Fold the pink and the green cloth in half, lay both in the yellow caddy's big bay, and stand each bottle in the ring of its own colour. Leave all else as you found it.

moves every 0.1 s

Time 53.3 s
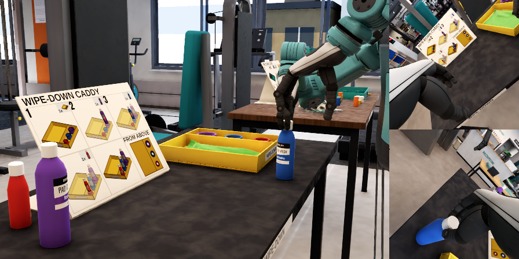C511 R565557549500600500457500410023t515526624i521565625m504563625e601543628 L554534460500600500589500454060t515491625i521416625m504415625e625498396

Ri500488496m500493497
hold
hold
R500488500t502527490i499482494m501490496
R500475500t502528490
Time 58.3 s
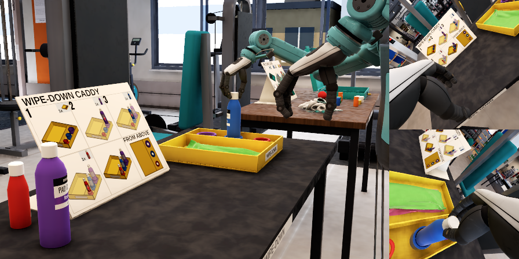C511 R535547636501600500404501472021t514527624i520565625m504563625e623523655 L554534460500600500589500454060t515491625i521416625m504415625e625498396

R500510500
R500513500
R500513500
R500513500
R500511499
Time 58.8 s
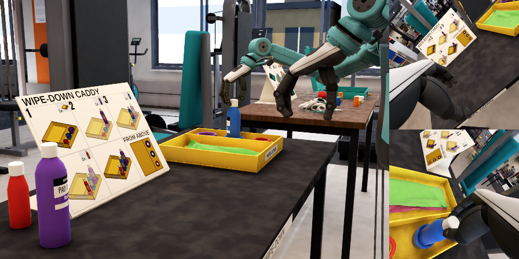C511 R535554636501600500404501472021t514527624i520565625m504563625e625525654 L554534460500600500589500454060t515491625i521416625m504415625e625498396

R501506499
R500501500
R500500500
hold
R500501500t501524492i500484494m501491496
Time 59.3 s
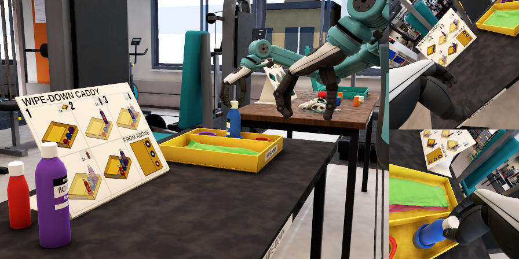C511 R535555636501600500404501472021t514527624i520565625m504563625e625526654 L554534460500600500589500454060t515491625i521416625m504415625e625498396

R500500500t500508498i500494499m500497499
R500499500t500499500i500501500m500501500
R500498500t500499500i500502500m500501500
R500497500t500499500i500502500m500502500
R500495500t500499500i500502500m500502500
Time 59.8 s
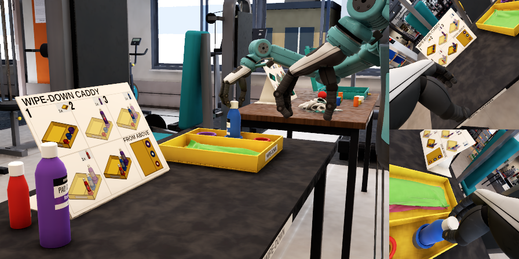C511 R535554636501600500404501472027t514524624i520567625m504565626e625525654 L554534460500600500589500454060t515491625i521416625m504415625e625498396

R500492500t501496500i500505500m500507500
R500485500t501490500i500511500m500512500
R500477500t501483500i500515500m500516500
R500468500t501487500i500513500m500513500
R500465500t500494500i500507500
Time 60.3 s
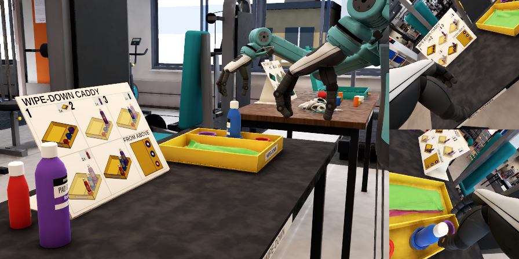C511 R535542636501600500404501472059t515509624i521583625m503582626e623522655 L554534460500600500589500454060t515491625i521416625m504415625e625498396

R500469500
R500476500500500499500
R501487500m501501500
R500495500
R500500500
